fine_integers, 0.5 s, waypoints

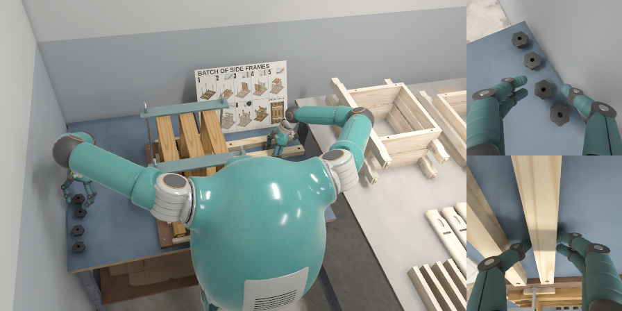R 478 -240 27, 0 32 -95, -100 0 0, 39, tips 0 -29 146, 12 27 147, -12 27 147. L 341 554 84, -48 29 -83, 51 86 0, 53, tips 0 36 145, 12 -35 146, -12 -34 147. Base. Camera -584 284 1360, 62 -21 -76, -25 -97 7
47792,-23965,2681,-20463,20496,3327,3851,0,-2853,14556,1152,2713,14661,-1151,2703,14670,34122,55380,8423,-6785,-24644,-2095,5316,0,3579,14539,1151,-3469,14642,-1152,-3424,14668,0,0,0

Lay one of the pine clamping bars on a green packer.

47829,-23972,2699,-20458,20497,3297,1539,0,-148,13576,1152,628,14084,-1152,537,14096,34134,55371,8487,-6785,-24646,-2094,5357,0,3591,14536,1151,-3523,14636,-1151,-3453,14671,88,-80,-1
